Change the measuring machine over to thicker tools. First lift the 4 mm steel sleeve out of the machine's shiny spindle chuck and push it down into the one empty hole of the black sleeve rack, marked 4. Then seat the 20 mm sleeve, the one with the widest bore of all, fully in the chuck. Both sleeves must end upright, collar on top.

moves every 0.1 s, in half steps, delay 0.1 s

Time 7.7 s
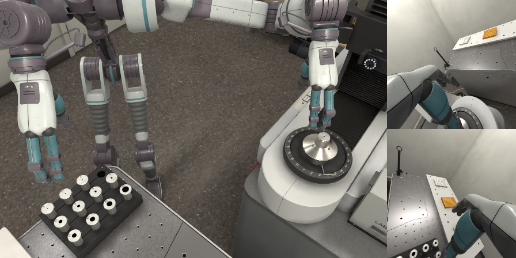C550 R426646356500600500507500400119t521486652i530630654m506630655e311614394 L575666408500600499492501600119t521513652i530370654m506370654e574676527

hold
Li499500500m500502500
Li497500500m500524498
Li494500500m500554482
Li493500499m502567454
Lm503548448
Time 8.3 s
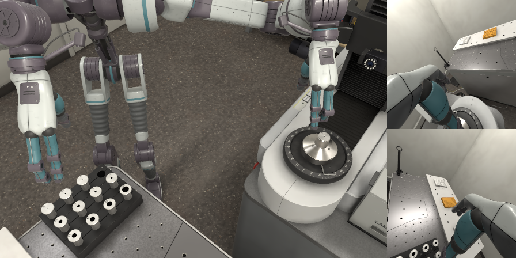C550 R426646356500600500507500400119t521486652i530630654m506630655e311614394 L575666408500600499492501600095t521514652i524372653m506425635e574676527

Lm502521463
hold
Lm500502492
Li499501500m500500494
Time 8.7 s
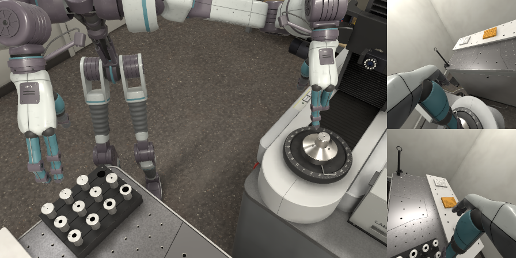C550 R426646356500600500507500400119t521486652i530630654m506630655e311614394 L575666408500600499492501600083t521514652i522375654m508446596e574676527

L499498494500498500500t500497501i499504500
L495496485500496500500t500493501i500507500
L489488465500490500500t500490501i500507499
L485482446500482500500t500489501i500507499
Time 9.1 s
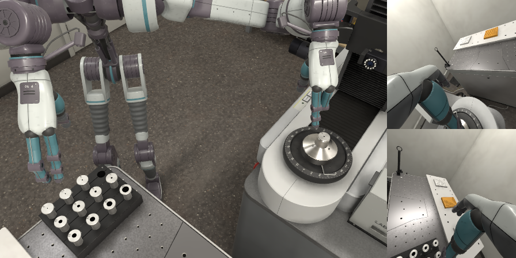C550 R426646356500600500507500400119t521486652i530630654m506630655e311614394 L574665405500600500489500599072t522507653i522384655m508445593e576673526

L480476427500476500500t500490500i500507499
L475474413500472500500t500490500i500508500
L474470405498470498500t500489500i500510496
L474468405498468498500t500490499i501510491
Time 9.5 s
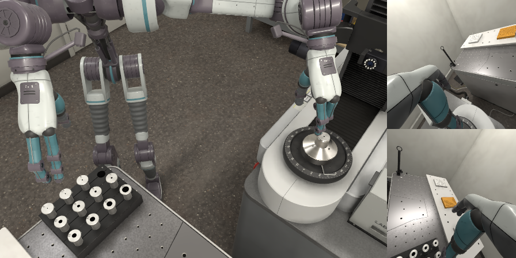C550 R426646356500600500507500400119t521486652i530630654m506630655e311614394 L569659386500600500468500595051t522492653i522397652m508445593e580652517

L475470411498470498500t500490493i502510485
L476474419498474498500t502490486i503509484
L482480436498480498500t502490483i502509490
L488488458498486500500t502494487i502509496
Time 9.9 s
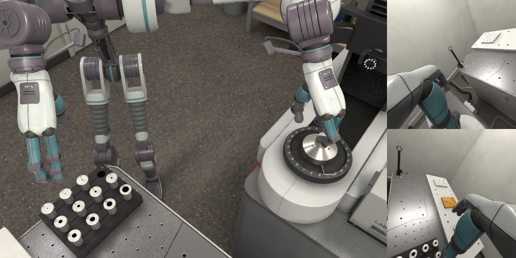C550 R426646356500600500507500400119t521486652i530630654m506630655e311614394 L565654373501600501454500589032t524480641i525409636m508445593e580626505

L495494476498492500500t500493492i501510499
Lt500492497i501505500
Lt500490499i500505500
L500498502t500492500
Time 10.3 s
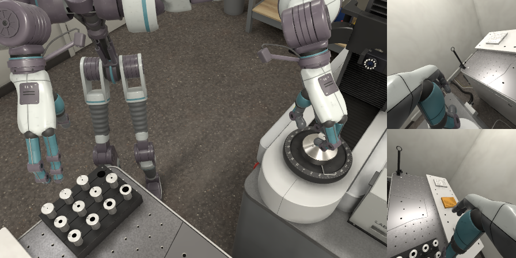C550 R426646356500600500507500400119t521486652i530630654m506630655e311614394 L564654369500600500451500587019t524470633i526417635m508445593e579622503

Lt500498500i500502500
Lt500499500
Lt500499500
Lt500500499i500502499
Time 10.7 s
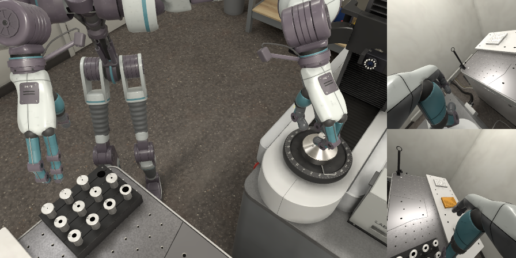C550 R426646356500600500507500400119t521486652i530630654m506630655e311614394 L564653370500600500451500587013t524466633i526419635m508445593e579622503

Lt501496498i501505498m500500497e498492502
Lt500500499i500501500m501500500e497480505
Lt500497499i500502499m500500499e495472507
Lt500500501i500497501m500500502e493464507
L498502500i500498501e491460508
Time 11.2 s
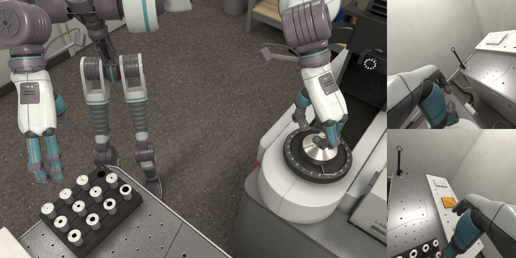C550 R426645356500600500507500400119t521486652i530630654m506630655e311614394 L564653370500600500451500587010t524464632i526422634m509445592e578617504

L500500498e491458508
Le489454508
Le485444509
Le481438510
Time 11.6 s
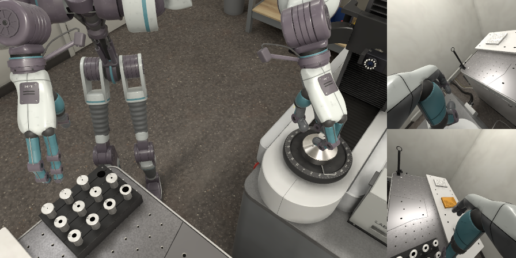C550 R426645356500600500507500400119t521486652i530630654m506630655e311614394 L564653369500600500451500587011t524464633i526420635m508445593e576608505

Le477432508
Le475430507
Le471426506
L500498502e466424502
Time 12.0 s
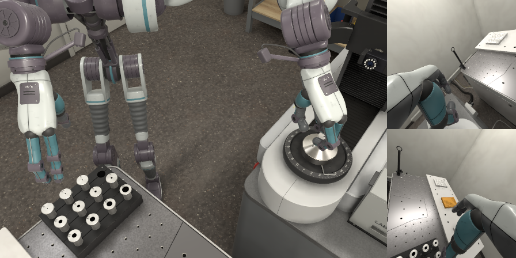C550 R426646356500600500507500400119t521486652i530630654m506630655e311613394 L564653369500600500451500587011t524464633i526420635m508445593e571594507

Le461422499
Le459422498
L500498500e454422493
Le451424489
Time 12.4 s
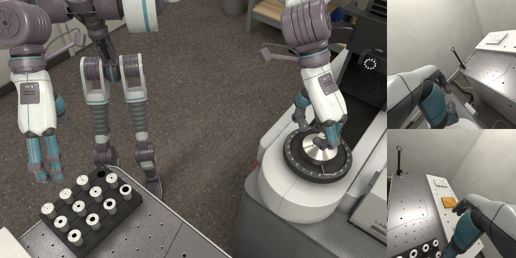C550 R426645356500600500507500400119t521486652i530630654m506630655e311613394 L564653369501600500451500587011t524464633i526420635m508445593e562578506

Le448428486
L502498500e446430484
Le445434480
Le445440480
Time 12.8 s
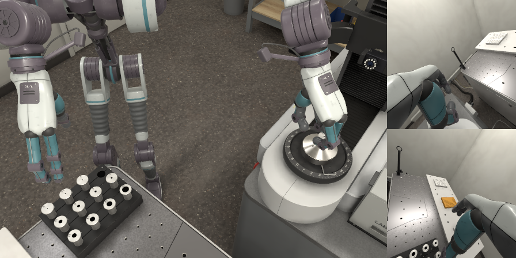C550 R426646356500600500507500400119t521486652i530630654m506630655e311614394 L564654370501600500451500587011t524464633i526420635m508445593e552564502

L500498500e460458485
hold
hold
hold
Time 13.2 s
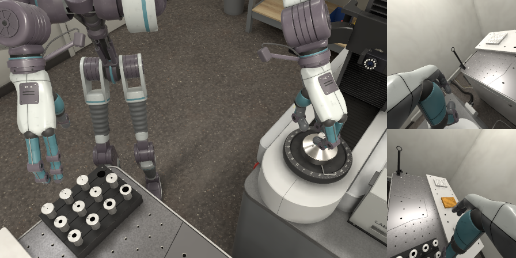C550 R426646356500600500507500400119t521486652i530630654m506630655e311614394 L564653369501600500451500587011t524464633i526420635m508445593e547559500

hold
hold
L503504506e510508508
L509510513e519520517
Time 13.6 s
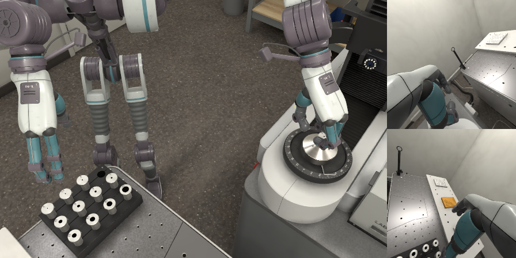C550 R426646356500600500507500400119t521486652i530630654m506630655e311614394 L564653370500600500451500587011t524464633i526420635m508445593e547559501

L519520523500498500500e532532528
L527532535
L538542550500498500500
L544552561500496500500
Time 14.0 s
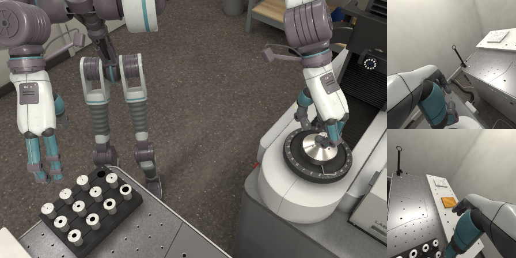C550 R426646356500600500507500400119t521486652i530630654m506630655e311614394 L570659376501600500450501587011t524464633i526420635m508445593e553565507

L547556566
L550558570500496500500
L554560571500496500500e508514543
L554562571500496500500e505510538
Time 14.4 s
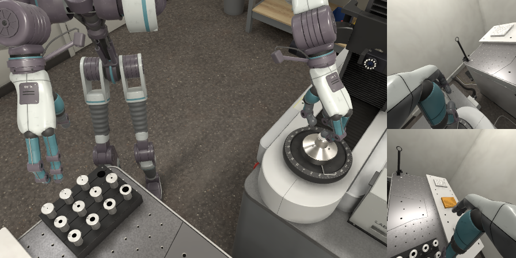C550 R426646356500600500507500400119t521486652i530630654m506630655e311614394 L580671390500600499448501585011t524464633i526420635m508445593e556569517

L554560571500496498500e505510536
L552560571500496500500e506512533
L552560571500496500500
L554562569500496500500
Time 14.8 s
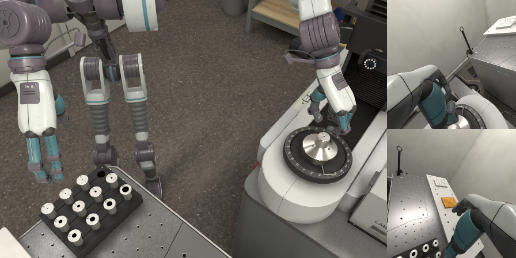C550 R426646356500600500507500400119t521486652i530630654m506630655e311613394 L589681402500600498446501584011t524464633i526420635m508445593e557571524

L547568562
L541572553502496498500
L527568535
L516558519
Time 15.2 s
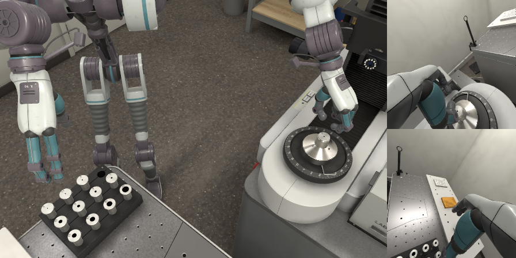C550 R426646356500600500507500400119t521486652i530630654m506630655e311614394 L598695414501600498444502583011t524464633i526420635m508445593e560576528

L505542507500500500500
L501528504
hold
hold
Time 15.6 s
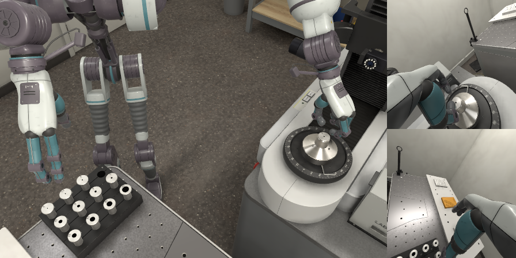C550 R426646356500600500507500400119t521486652i530630654m506630655e311613394 L600703416501600498444502583011t524464633i526420635m508445593e563581528

hold
L500500498
hold
L502504500
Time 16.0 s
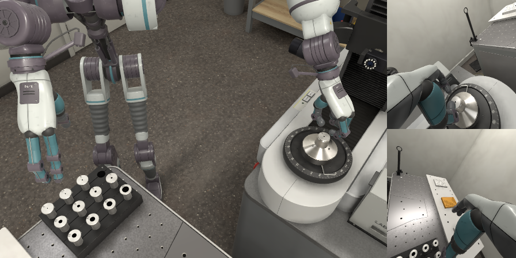C550 R426646356500600500507500400119t521486652i530630654m506630655e311613394 L600703416501600498444502583011t524464633i526420635m508445593e563581528

L502510500
L502520498
L501530494
L501534494
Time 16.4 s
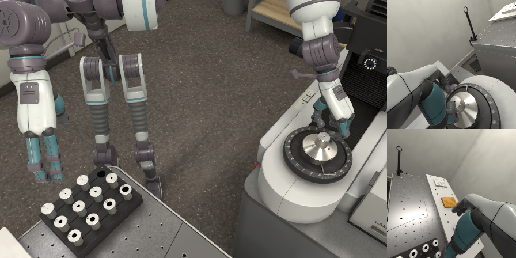C550 R426646356500600500507500400119t521486652i530630654m506630655e311613394 L600706416501600498444502583011t524464633i526420635m508445593e565585528

L499528496
L500518500
L498514500
L500512502
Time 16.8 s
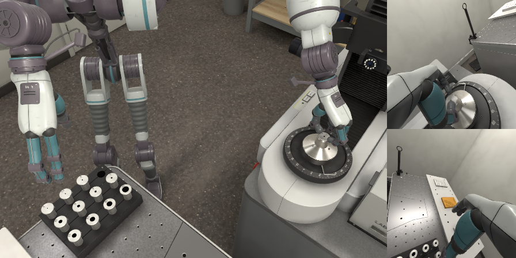C550 R426646356500600500507500400119t521486652i530630654m506630655e311613394 L600711415501600499443502582011t524464633i526420635m508445593e567589528

L500512500
hold
L500512500i499500500
hold
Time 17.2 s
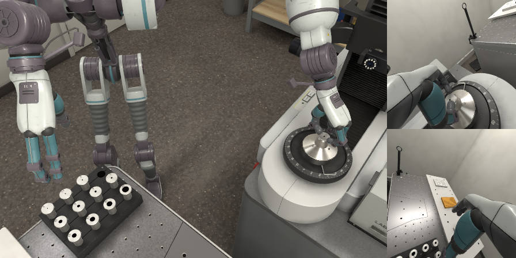C550 R426646356500600500507500400119t521486652i530630654m506630655e311613394 L600711415501600498444502583011t524464632i526419634m508445593e568590528

Lt500501502
hold
L502510502t500504502i499497501
L502504502t500508502i498493501
L505498503t500513504i498490501
Lt500513504i499494500
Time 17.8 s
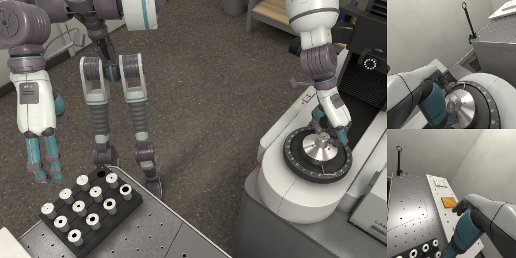C550 R426646356500600500507500400119t521486652i530630654m506630655e311614394 L600711415501600499444502583019t524469633i525413636m508445593e567589528

Lt500510501i500498499
L500504500t500501498
L500506500t500496498i500501500
hold
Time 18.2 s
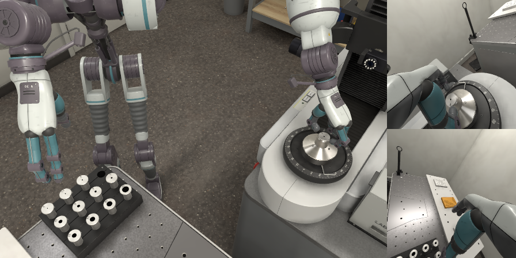C550 R426645356500600500507500400119t521486652i530630654m506630655e311613394 L600712415501600499444502583027t524476634i525411635m508445593e568590528

L502504500
hold
L500502500t500497500i500503500
Lt500496500i501505500
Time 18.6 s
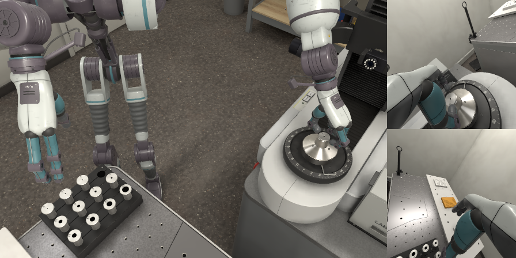C550 R426646356500600500507500400119t521486652i530630654m506630655e311613394 L600712415501600498444502582022t524472634i525413635m508445593e568590528

Lt500496500i501505500
Lt500497500i501505500
Lt500502500i500505500
Li500505500
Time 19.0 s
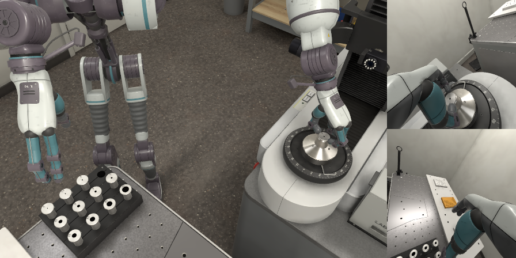C550 R426646356500600500507500400119t521486652i530630654m506630655e311613394 L600712415501600498444502583019t524471634i526418636m508445593e568590528

Lt500498499i500503499m500500499
Lt501491497i502507496m500500496
Lt501485495i502512494
Lt502485494i503515493m500500496
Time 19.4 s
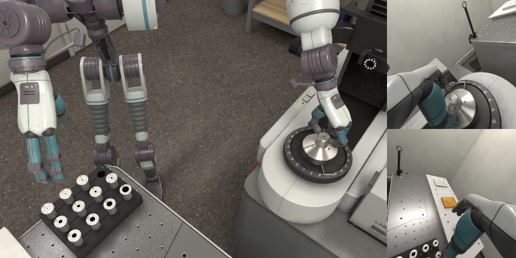C550 R426646356500600500507500400119t521486652i530630654m506630655e311613394 L600712415501600498444502583018t524470634i526417636m508445590e568590528

Lt501484494i503517492m500500496
Lm500500496
Lm500500496
Lm500500496
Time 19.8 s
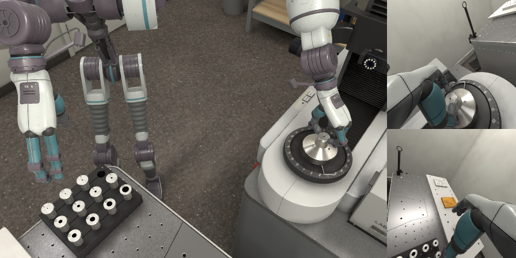C550 R426646356500600500507500400119t521486652i530630654m506630655e311613394 L600712416501600499443502582018t524470634i526417636m508445585e568590528

hold
Lm500500496
L500500498
L500498498
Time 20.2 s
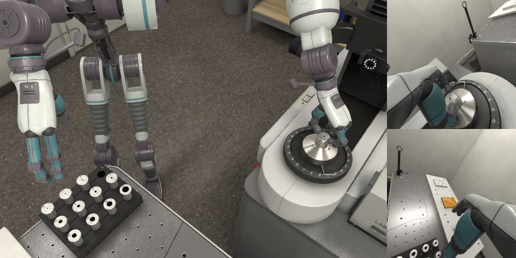C550 R426646356500600500507500400119t521486652i530630654m506630655e311613394 L600712416501600499443502582018t524469634i526417636m508445580e568590528

L500496498m500499498
hold
L500494498
L500492498
hold
L500490500
L500486500
L500482500
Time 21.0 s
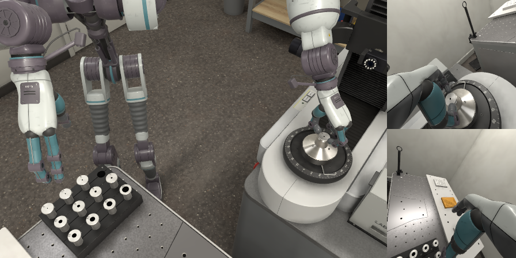C550 R426646356500600500507500400119t521486652i530630654m506630655e311613394 L601712415501600499443501582018t524470635i526418636m508444579e567589528

L498476498
L498478500t501483493i502515494
L500474500
L500464500
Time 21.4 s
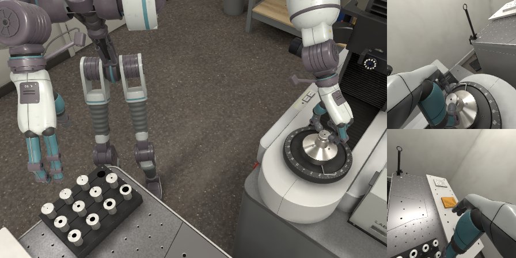C550 R426645356500600500507500400119t521486652i530630654m506630655e311613394 L600708415501600498443502582016t524468634i526420636m508444579e565586528

L500452500i503516492
L498442500e468446490
L498442502e468446490
L498450500e472456493
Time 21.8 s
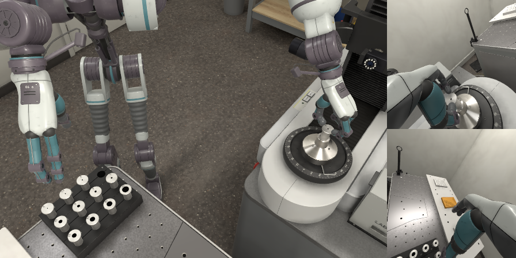C550 R426646356500600500507500400119t521486652i530630654m506630655e311614394 L600698415501600498444502583016t524468635i526420637m508444579e560576527

L500460500e479470498
L502472500e485480499
Le492490500
L500492500
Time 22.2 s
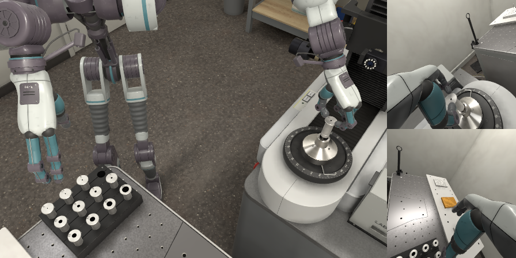C550 R426646356500600500507500400119t521486652i530630654m506630655e311613394 L600691415501600498444502583016t524468635i526420637m508444579e557571527

hold
hold
hold
L492498500
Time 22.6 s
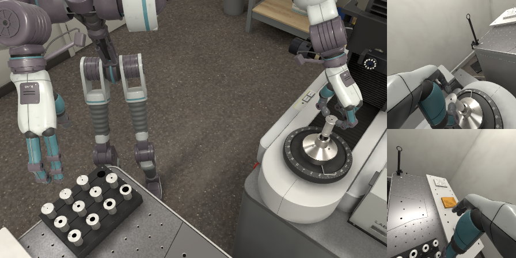C550 R426646356500600500507500400119t521486652i530630654m506630655e311614394 L600691415501600498444502583016t524468635i526420637m508444579e557571527

L482498499
L461498497500504500500
L442496497498512500500
L419494493496520501500
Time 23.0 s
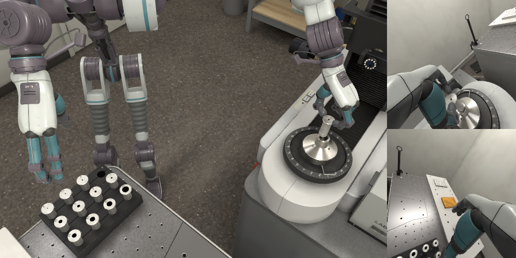C550 R426646356500600500507500400119t521486652i530630654m506630655e311614394 L595691415501600498445502584016t524468635i526419637m508444579e556571528

L403492492496528503500
L389494493496532503500
L384494492494534503500e489488508
L382496490494536503500e491490506
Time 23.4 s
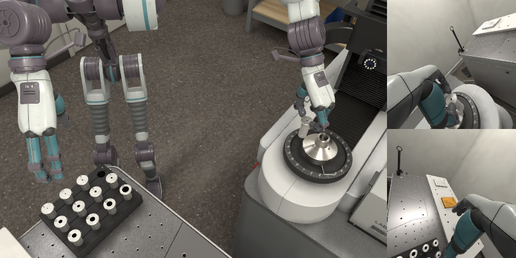C550 R426646356500600500507500400119t521486652i530630654m506630655e311614394 L576690413500600496462504592016t524468635i526420637m508444579e554569532

L382496492494536503500e491488496
L382498492494534503500e492488489
L382498490494534503500e493488485
L380500491495536505500e494488477
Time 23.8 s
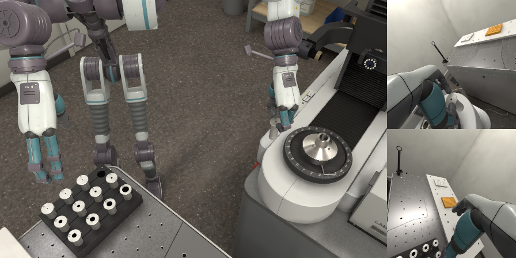C550 R426645356500600500507500400119t521486652i530630654m506630655e311613394 L553689411498600492485507599016t524468635i526420637m508444579e554569532

L382500492497536505500e495488473
L382498492496536503500e498490468
L382500490494534503500e503494463
L382500490495534505500e506500458
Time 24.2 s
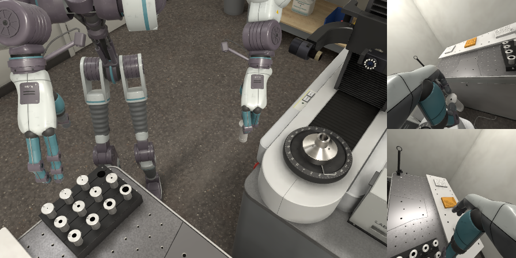C550 R426646356500600500507500400119t521486652i530630654m506630655e311613394 L529689410495599491510510599016t524468635i526420637m508444579e554569527

L382502492495536505500e509504453
L382502490495536505500e513510449
L382504490494534503500e518516444
L382504490494534503500e518520437
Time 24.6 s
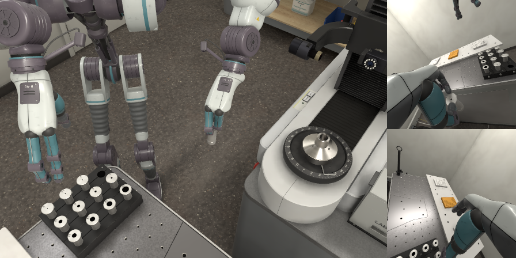C550 R426646356500600500507500400119t521486652i530630654m506630655e311614394 L506689408491599489533513594016t524468635i526420637m508444579e558572519

L382504490494536503500e519526431
L384504490495536505500e520532425
L384506490495534505500e519534417
L386506491495534505500e513534410
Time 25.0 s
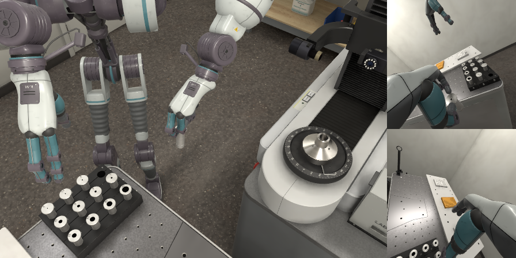C550 R426645356500600500507500400119t521486652i530630654m506630655e311613394 L479691405487598488556517581016t524468635i526420637m508444578e563578504

L388508491494534503500e508532403
L390506491495534505500e492518396
L388506491495534505500e478512386
L386508489495534505500e473512381
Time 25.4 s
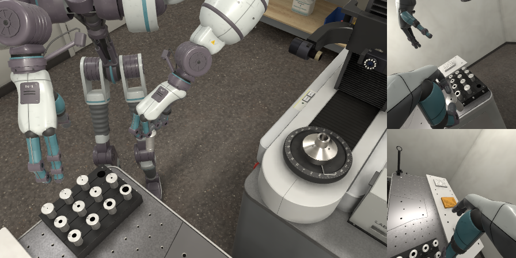C550 R426646356499600500507500400119t521486652i530630654m506630655e311613394 L460692404484598489571520567016t524468635i526420637m508444578e561582483

L386508489494534503500
L386512489495534505500
L388516489495534505500
L406536490497526505500
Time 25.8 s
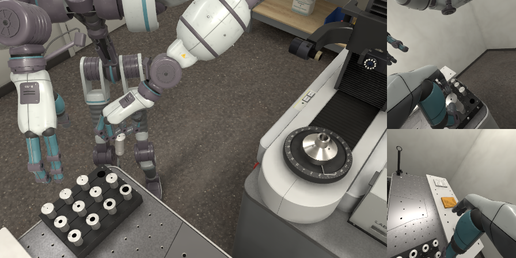C550 R426646356499600500507500400119t521486652i530630654m506630655e311613394 L437694402480598490585522548016t524468635i526419637m508444578e553585459

L427554492496518503500e488584407
L456568496499510504500e507604431
L479566498e516604456
Re500498500 L496556499e524590479
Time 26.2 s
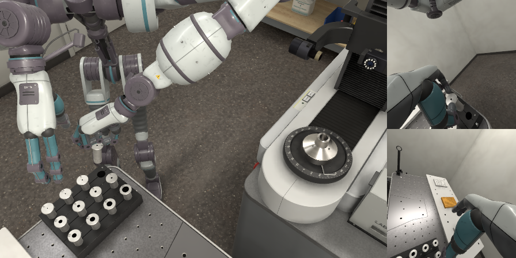C550 R426646356500600500507500400119t521486652i530630654m506630655e311614394 L423705401478597492590523537016t524468635i526419637m508444578e552601443

L500538502
L500522502
hold
hold
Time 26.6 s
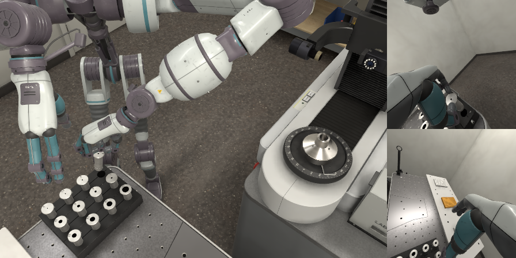C550 R426645356500600500507500400119t521486652i530630654m506630655e311613394 L423712401477597491590524537016t524468635i526419637m508444578e554610442

hold
hold
L502506498
L502514498
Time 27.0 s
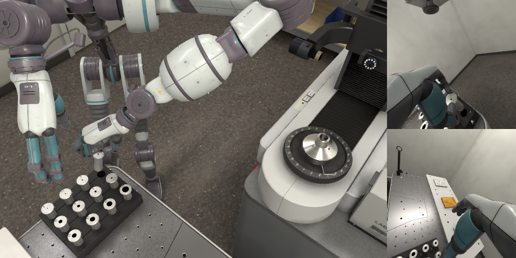C550 R426646356500600500507500400119t521486652i530630654m506630655e311614394 L423713401477597491590524537016t524468635i526419637m508444578e554610442

L502518498
L501518496
L501518496
L500518498
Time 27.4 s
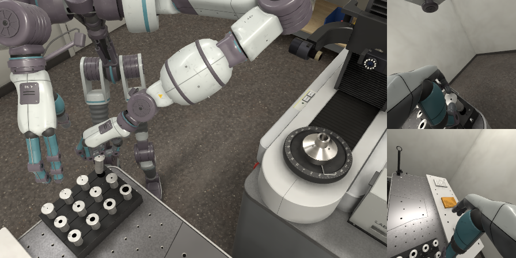C550 R426646356500600500507500400119t521486652i530630654m506630655e311614394 L423716400477597491590524537016t524468635i526419637m508444578e555614440

L500514500
L500510500
L502506500
L504504501
